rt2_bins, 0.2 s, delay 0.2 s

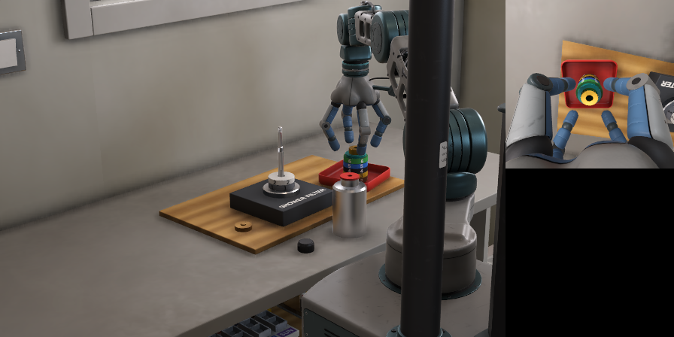R 600 -381 108, -1 0 -100, 48 88 0, 72, tips 0 -46 157, 46 0 157, 0 46 157, -45 0 157. Base. Camera -704 939 702, 74 -58 -33, -62 -78 -3

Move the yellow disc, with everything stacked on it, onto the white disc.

0 128 128 110 128 128 128 150 128 131 128 124 128 128 128 124 128 132 128 128 128 128 128
